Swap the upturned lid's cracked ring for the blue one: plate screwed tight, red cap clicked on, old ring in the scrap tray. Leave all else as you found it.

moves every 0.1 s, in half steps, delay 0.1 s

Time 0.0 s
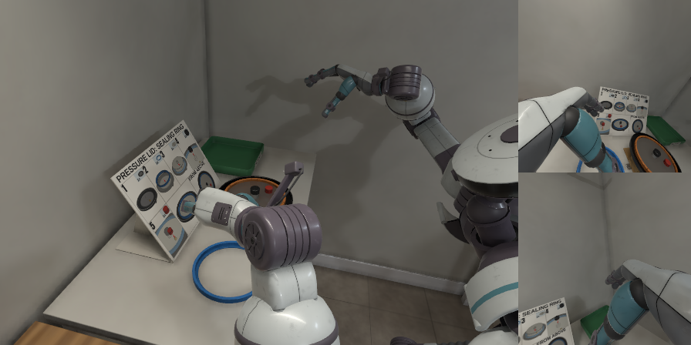C532 R549578500423564506471458586119t521486652i530630654m506630655e664615547 L489603383514563576597506477119t521513652i530370654m506370654e526668276

hold
R500496500 L500496500e502488488
R502486500e490498500 L502484500e508466469
R502472498e484492501 L502470498e512444460
R502460498e484480499 L503458496e514434460
R502450498e480474498 L502452498e513430466
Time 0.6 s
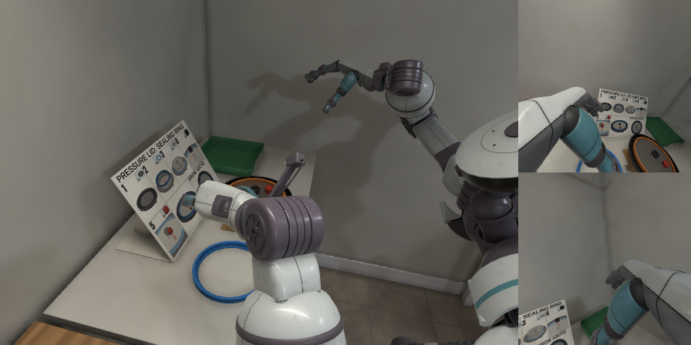C532 R549572500423564506471458586119t521486652i530630654m506630655e662612547 L490597383514563576597506477119t521513652i530370654m506370654e528657269

R502446500e478470498 L500446500e509428473
R500450500e482468498 L498448500502500502500e508434479
R498458500e490470498 L498458500e509448484
R500460500502500502500e494470499 L500462500e509452487
R500460500e494470499 L500460498e506450489
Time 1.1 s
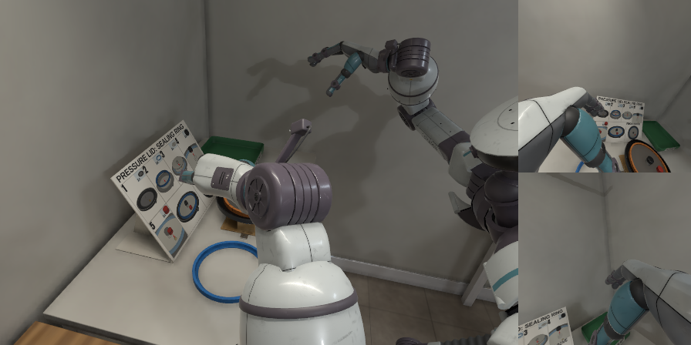C532 R550558500423563506472457586119t521486652i530630654m506630655e658604547 L490583383514563576597507477119t521513652i530370654m506370654e530640264

R500466500e494470499 L500462498e506456491
R500466500e496470497 L500466500e506458493
R500466500e496470497 L500468502e507458493
R500460500e495466497 L500460500e508450491
R500456500e495462497 L500456498e508446489
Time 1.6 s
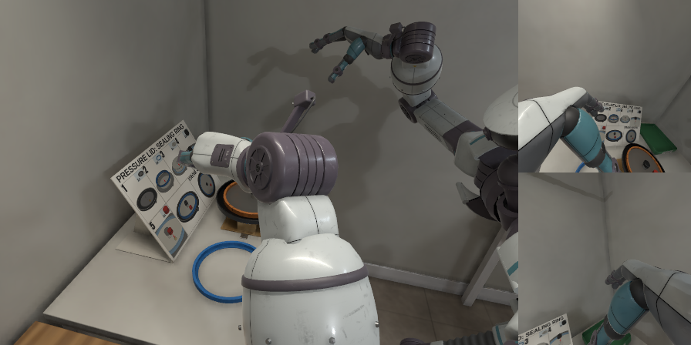C532 R550549500423563506472457586119t521486652i530630654m506630655e656596546 L490574383514563576597507477119t521513652i530370654m506370654e532628262

R500458500e496462497 L500458498e508448489
R500462500e496464497 L500462500e508450491
R500464500e496466497 L500464500e508452491
R498470500e498468498 L498470502e510456490
R498480502498500498500e507472497 L498482502500500498500e515462487
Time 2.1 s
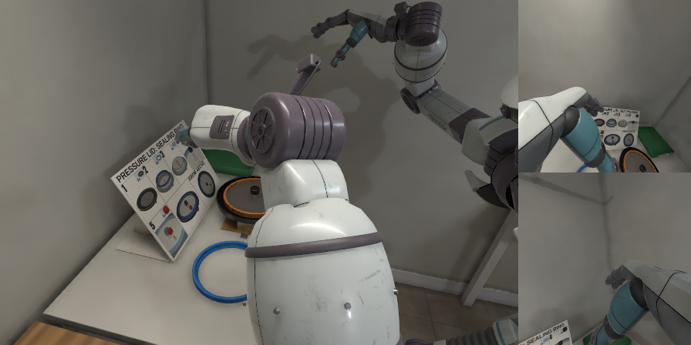C532 R549539500423563506472457586119t521486652i530630654m506630655e656586545 L490563383514563576597507477119t521513652i530370654m506370654e534615259

R498492502e507484497 L498494500e513476488
R498502500 L498502500e507490493
R498504500
hold
hold
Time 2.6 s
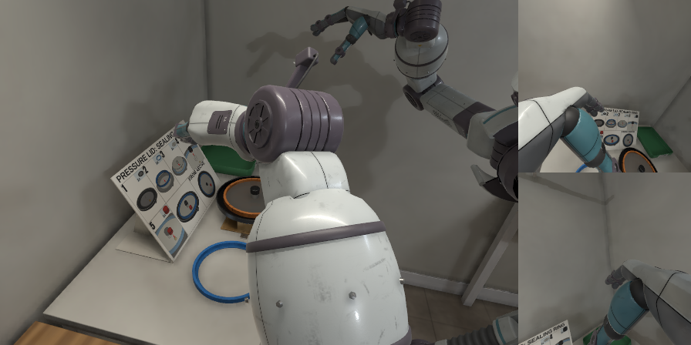C532 R549539500424564506471458586119t521486652i530630654m506630655e657584545 L489563384514563576597506477119t521513652i530370654m506370654e536612257

hold
L502496500
L505496505503500496500
L512494513507502493500e500498500
L519492518513504488500e500498498
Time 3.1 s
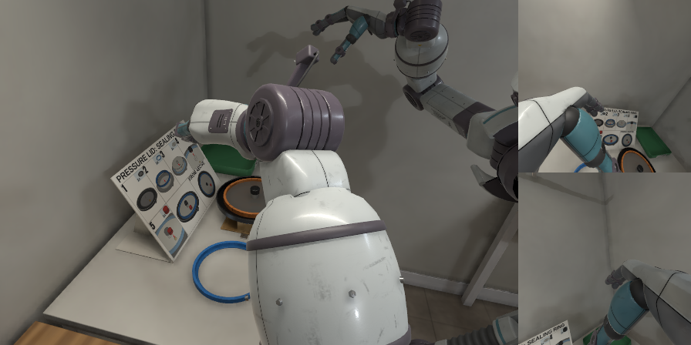C532 R549538500424564506471458586119t521486652i530630654m506630655e657584545 L490562385516561578597504477119t521513652i530370654m506370654e536612257

L528488524515506485500e501498496
L535484529520506480500e503500495
L540478533526508475500e503498495
L544478533529510467500e506500493
L548472534532510462500e506502493
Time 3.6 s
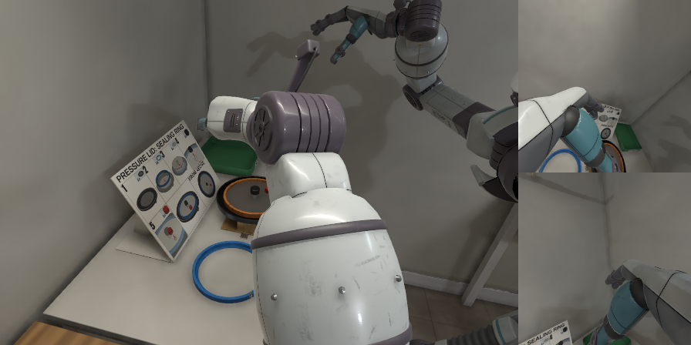C532 R549538500423564506471458586119t521486652i530630654m506630655e657584545 L502556394535535587594486468119t521514652i530370654m506370654e536611256

L552466535534512454500e503500495
L554462533535512446500e503500495
L554456527537512440500e506500493
L549452522538514434500e508500489
L542450517537516426500e506500491
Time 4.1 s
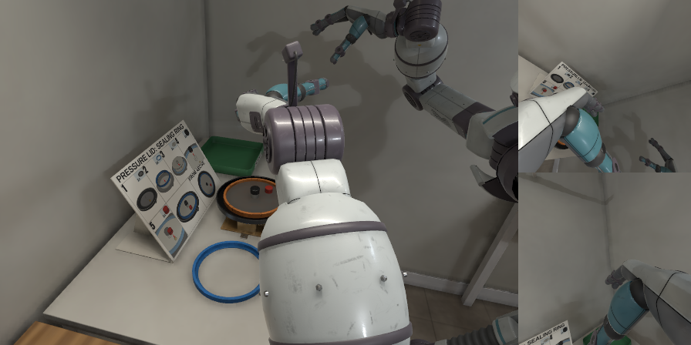C532 R549538500423564506471458586119t521486652i530630654m506630655e657584545 L517542402549481585572454448119t521514652i530370654m506370654e537611255

L533450511537516418500e506502491
L520454504536516411500e508502491
L506456499535518405500e508502489
L493464496534518401500e508500491
L477474493531518396500e508500491
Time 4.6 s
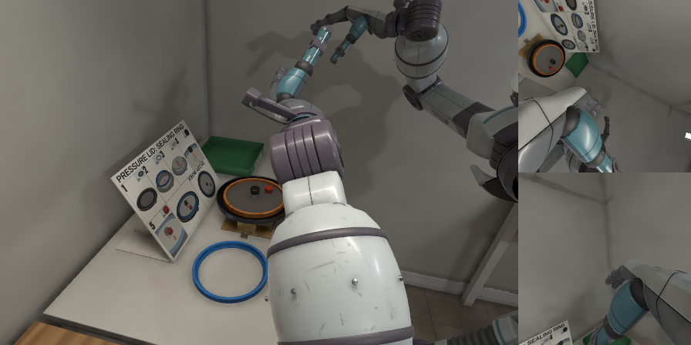C532 R549538500424564506471458586119t521486652i530630654m506630655e657584545 L519529402523428565518437424119t521514652i530370654m506370654e539610252

L466484495532518394500e503500495
L458496498532518394500
L449506500531518396500
L447518501531516398500
L446536503529514398500e497494504
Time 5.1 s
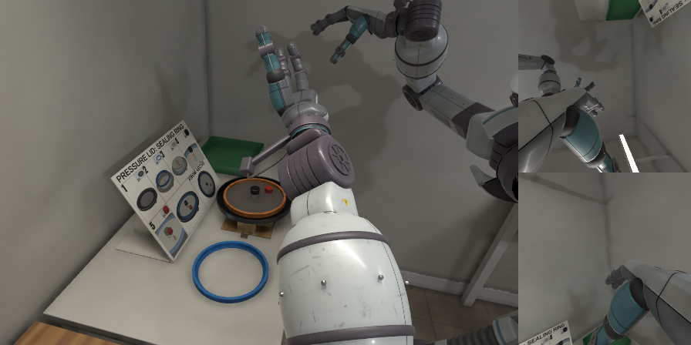C532 R549538500424564506471458586119t521486652i530630654m506630655e657585545 L502529401445428542454485413119t521514652i530370654m506370654e539610252

L448550504530512400500e495492503
L452564505530510402500e495494503
L456578505530508404500e495494503
L463584503529504406500e495492503
L471594502526500409500e495494503
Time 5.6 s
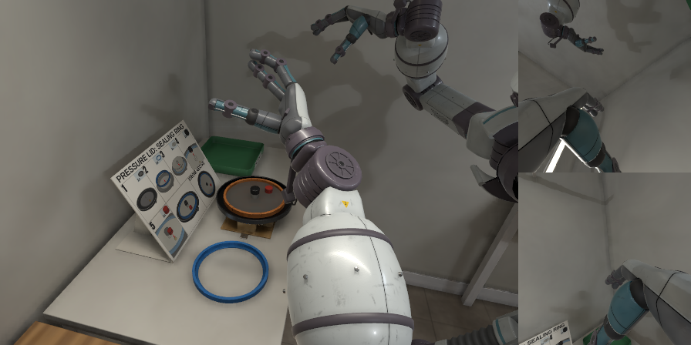C532 R549538500424564506471458586119t521486652i530630654m506630655e657584545 L489549401408481535460546421119t521514652i530370654m506370654e538609253

L480598500526498413500e497494504
L488598498524494419500e497492504
L495598495521490425500e495492503
L502596492518486430500e493494505
L506592489517484436500e495494505
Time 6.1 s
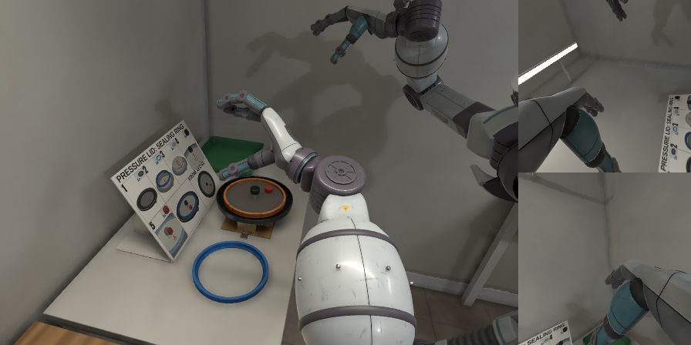C532 R549538500424564506471458586119t521486652i530630654m506630655e657585545 L487581400417546531518575436119t521514652i530370654m506370654e537608254

L513584488514484442500e495494505
L515576487513482447500e495494505
L517570485510482453500e495494505
L517560485506482460500e495494505
L515554485505484466500e497496505
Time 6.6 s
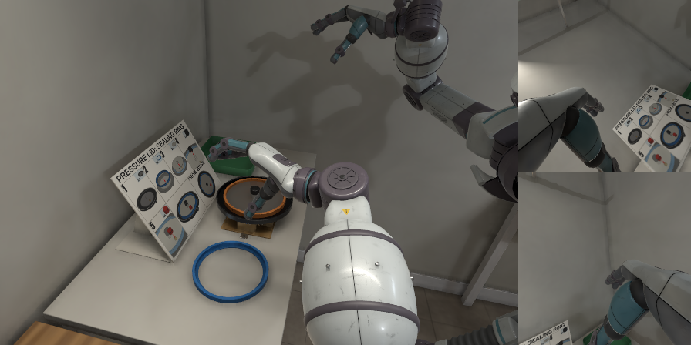C532 R549538500423564506471458586119t521486652i530630654m506630655e657584545 L492602396440575527558564450119t521514652i530370654m506370654e536607255

L513542486504486472500e497496504
L513536488502488478500e495496503
L510526492501490484500e495498503
L507516495500494490500e497500504
Le498498502
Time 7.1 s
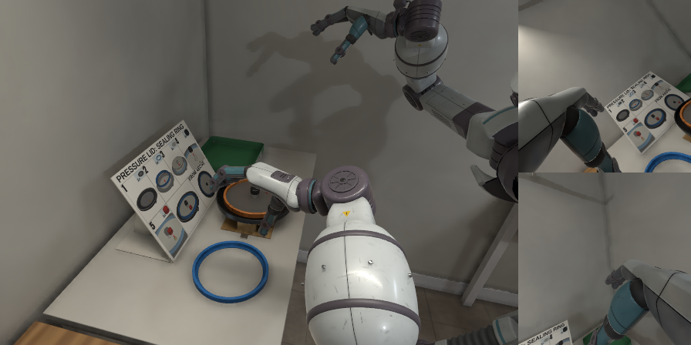C532 R549538500423564506471458586119t521486652i530630654m506630655e657584545 L495609393450583524571555457119t521514652i530370654m506370654e536606255

L502502498
hold
hold
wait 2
R498502498
R495504493498496502500
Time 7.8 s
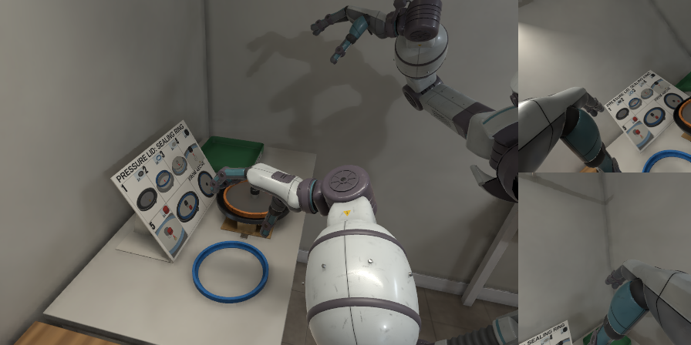C532 R549539499423564505471458586119t521486652i530630654m506630655e657585545 L495609393450583524572555457119t521514652i530370654m506370654e536606255

R491506486493492503500e508500500
R487508481489490502500e506498499
R485510474485488501500e504494499
R482512470481486502500e510494500
R481516463479484504500e514498501
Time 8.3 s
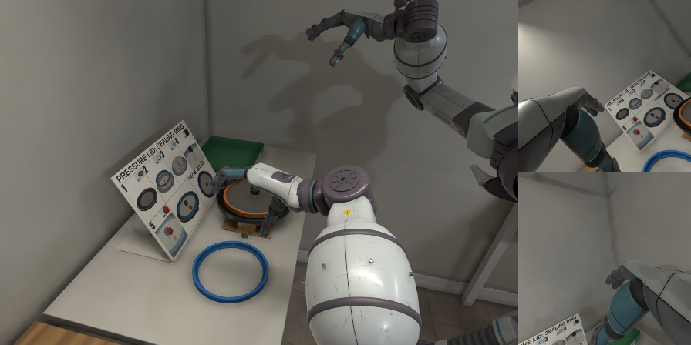C532 R545541493422563491464467587119t521486652i530630654m506630655e658584545 L495610393450583524572555457119t521514652i530370654m506370654e536606255

R482518456473480505500e518500500
R484518450467478503500e520498500
R482518445463478503500e518496500
R486518440457476501500e522500500
R490514437451476500500e526500501
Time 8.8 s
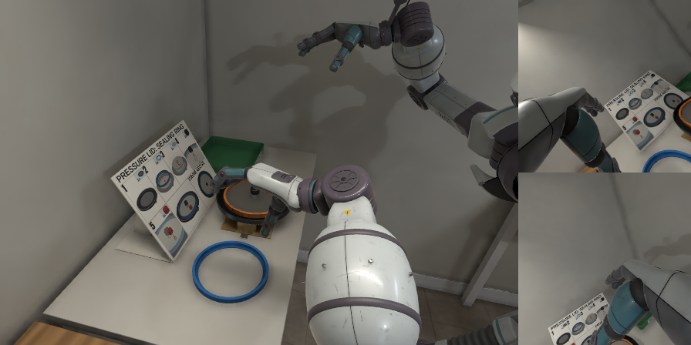C532 R540545476427550454446497584119t521486652i530630654m506630654e662584545 L495610393450583524572555457119t521514652i530370654m506370654e536606255

R495512436443476499500e529498500
R497504434437478498500e529492500
R503498435431480496500e529492498
R506492440426480493500e531496498
R509484447418482490500e533498498
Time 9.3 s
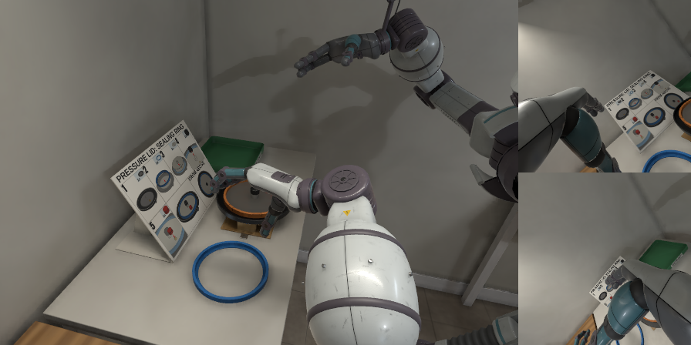C532 R541544457440513421433546558119t521486652i530630654m506630654e669583545 L495610393450583524572555457119t521514652i530370654m506370654e536606255

R511476457413486486500e535498499
R510470469407488483500e535498497
R507468483402488478500e533500497 L500502500
R502464498397490473500e535498499
R496468518392494470500e532498494
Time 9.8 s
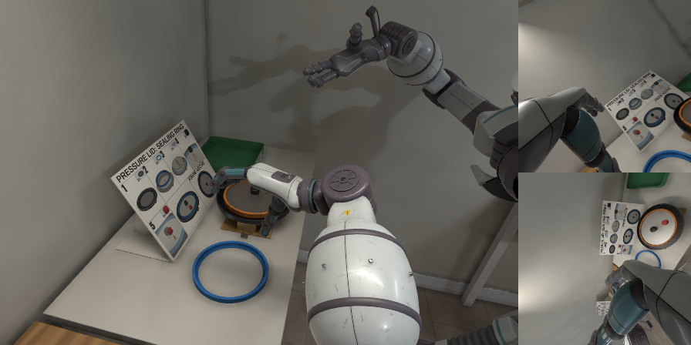C532 R543532452443453432445583489119t521486652i530630654m506630654e677582545 L495610393450583524572555457119t521514652i530370654m506370654e536606255

R491468537388498467500e533500497
R485476556387500465500e532498494
R478488571385500463500e529500496
R474500587385502464500
R472514600387506465500
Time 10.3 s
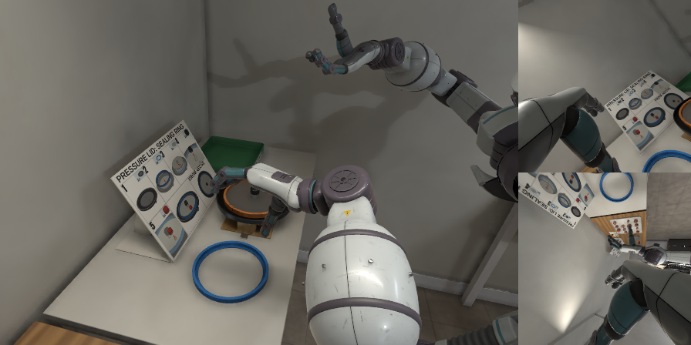C532 R537528474423437498467542415119t521486652i530630654m506630654e685582544 L495610393450583524572555457119t521514652i530370654m506370654e536606255

R472530611386510467500
R477544614388514469500
R483560615391516472500
R489572616395518477500
R495586613400522480500
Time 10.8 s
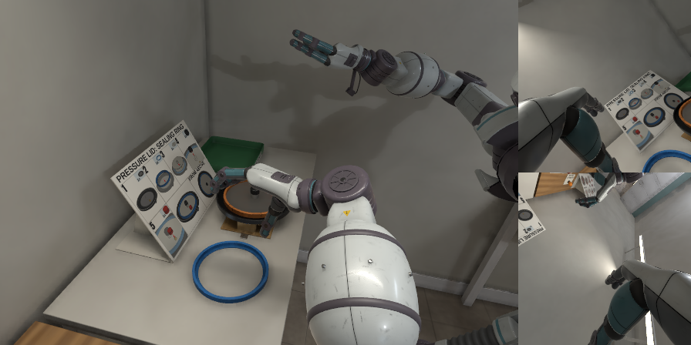C532 R531545507415488552457459420119t521486652i530630654m506630654e693581542 L495610393450583524572555457119t521514652i530370654m506370654e536606255

R503596607406526481500
R513600598409530484500e522502494 Le500500500
R521602590415532485500
R530614592411536486500
R535608579425536489500
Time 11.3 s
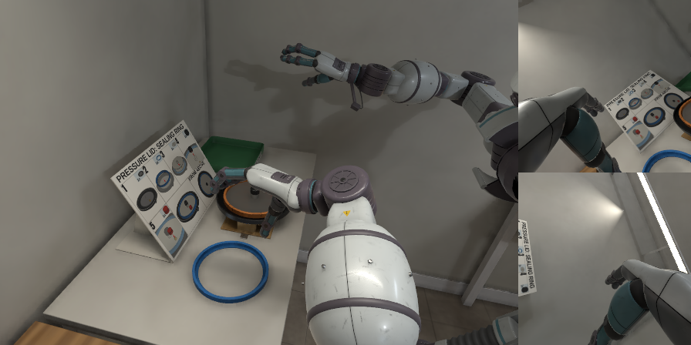C532 R536572531431540560437426477119t521486652i530630654m506630654e700581540 L495610393450583524572555457119t521514652i530370654m506370654e536606255

R539596561439534490500
R539590549445532491500
R539580540453530492500
R538570532461528492500e508508500
R536562526467526493500e507508497
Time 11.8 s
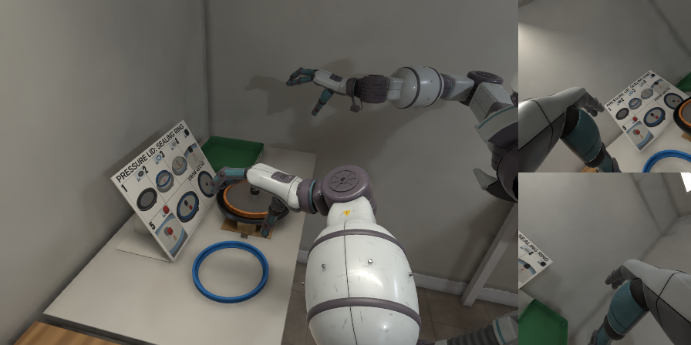C532 R547597543450572548433433531119t521486652i530630654m506630654e704580538 L495610393450583524572555457119t521514652i530370654m506370654e536606255

R531552520471524494500
R525542515479518494500
R518528510484514497500
R513518505490508498500
R508508502496504497500
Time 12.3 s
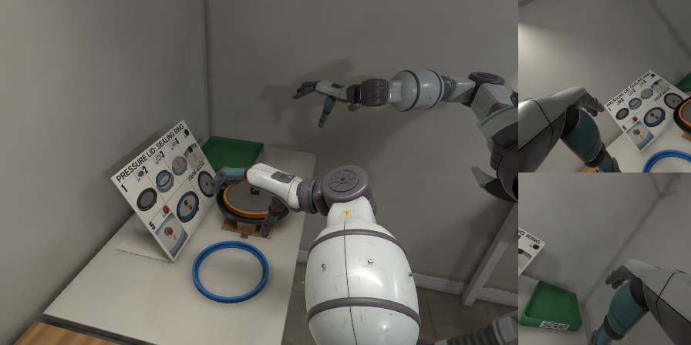C532 R554608547460582540437443553119t521486652i530630654m506630654e706580538 L495610393450583524572555457119t521514652i530370654m506370654e536606255

R502502500
hold
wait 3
Li501500500
Li502500500m502500500
Li503500500m503500500
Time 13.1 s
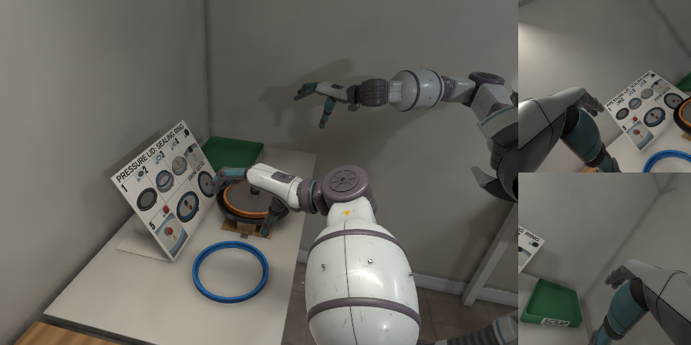C532 R554608547460582540437444554119t521486652i530630654m506630654e705580538 L495610393450583524572555457119t521514652i531371654m506370654e536606255

hold
Li502500500
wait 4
Ri501500500
Ri502500500m502500500
Ri503500500m503500500
Ri503500500
hold
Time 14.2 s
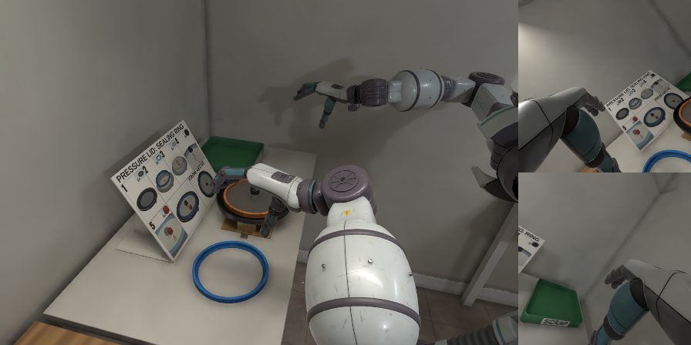C532 R554608547460582540437444554119t521486652i534629654m509630654e705580538 L495610393450583524572555457119t521514652i534371654m509370654e536606255

hold
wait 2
Rt500503501i500494501m500496500 L505508524502502498500t500497501i500506501m500504500
Rt500506501i500490501m500493500 L510518549502506498500t500494501i500510501m500507500
Rt500510501i500488500m500490500 L514530572502510500500t500490501i500512500m500510500
Rt500511501i500489500m500489500 L517536589502512500500t500489501i500510500m500510500e467532571
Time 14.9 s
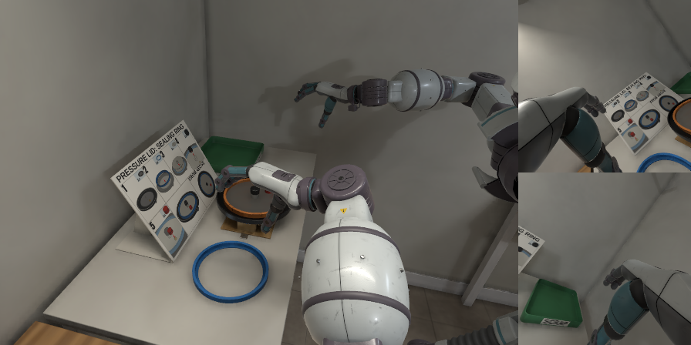C532 R554608546461582540437444554108t522493653i534619655m509624654e705580538 L497613402452583527570555455108t522507653i534381655m509377654e532611263

Rt500511500i500490500m500489500 L521538598502514500500t500489500i500510500m500511500e466532577
Rt500510500i500490500m500489500 L521536598502514500500t500490500i500510500m500511500e472536580
Rt500511500i500489500m500489500 L521538598502514498500t500489500i500511500m500511500e476540581
Rt500511500i500489500m500489500 L521538598502514498500t500489500i500511500m500511500e480536580
Rt500511500i500489500m500489500 L521540598500514498500t500489500i500511500m500511500e481530582
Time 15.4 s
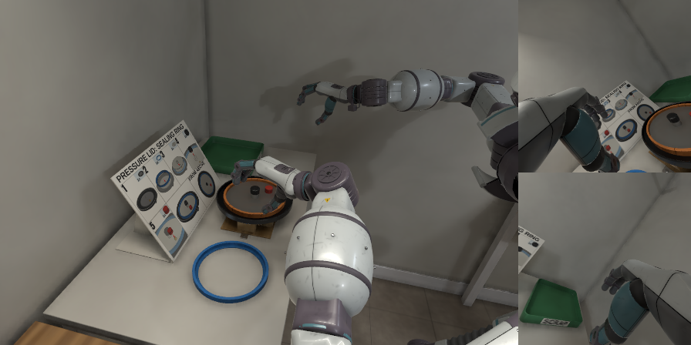C532 R554608546461582541437444554071t522511653i534601655m509604654e705580538 L503624432457584534564555446071t522489653i534399655m509395654e524620285

Rt500510500i500495500m501489500 L521536600499514496500t500490500i500511500m501511500e481522584
Rt500509500i500495500m501495500 L521536600494514491500t500491500i500505500m501511500e480512590
Rt500502500i500496500m500495500 L520534602488514487500t500491500i500505500m500505500e479500596
Rt500502500m500496500 L518534602485514485500t500498500i500503500m500505500e481490604
Rt500499500i500499500m499500500 L518534602480514480500t500497500i500503500m500503500e482482609
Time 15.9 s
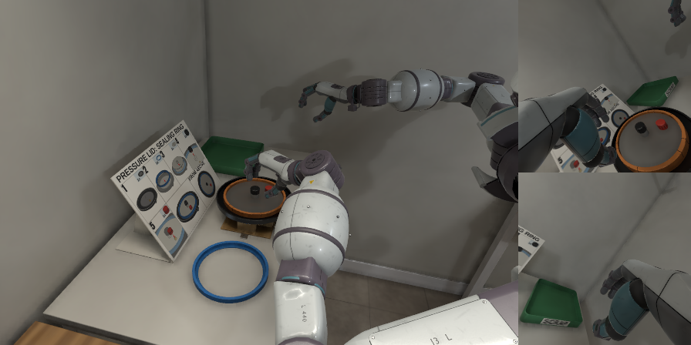C532 R554608547461583541437444554054t522519653i534593655m509594654e705580538 L509635459471591529562542433049t522478654i533409655m509407654e518622311

Rt500509499i500496499m500496499 L517530597476514477500t500501500i500501500m500501500e486472611
Rt500501500i501500500m500499500 L516528595474512476500t500490498i500505499m500504499e492468613
Rt500502500i500499500m500499500 L514528591474512476500t500499500i500501500m500501500e497470614
Ri500502500 L514528584476510479500t500496500i500502500m500502500e504474609
L510522569479508482500t500502501i500498501m500499501e508480589
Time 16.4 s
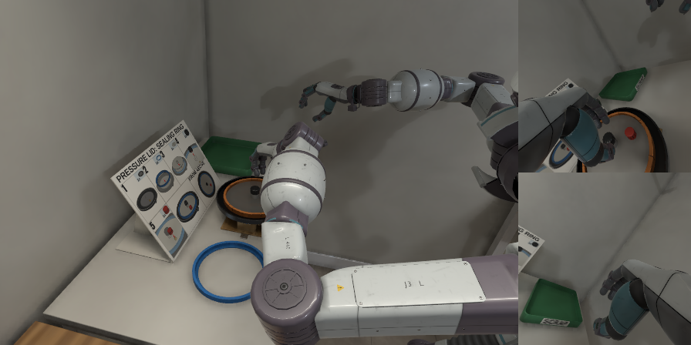C532 R554608547461583540437444554050t522522653i534592654m509593654e705580538 L513644483493599508560511420042t522474653i534412654m509410654e516615342

Ri500501500 L508512551486506487500e509484567
L505508526493504494500
hold
hold
hold
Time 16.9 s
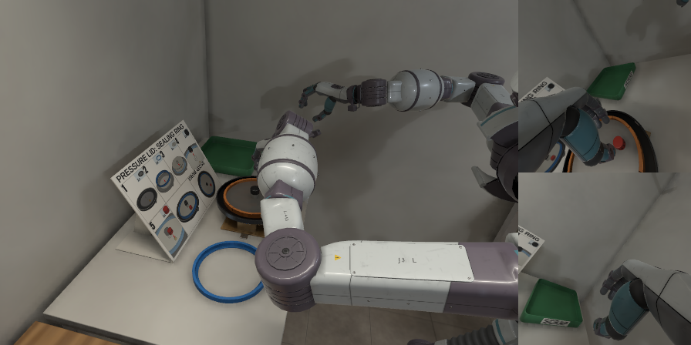C532 R554608546460582540437444554051t522522653i534593654m509594654e705580538 L514645488497600503558504419044t522474654i534410655m509410655e517612351

L502520502
L503538505
L504546503
L504542503
L502536500
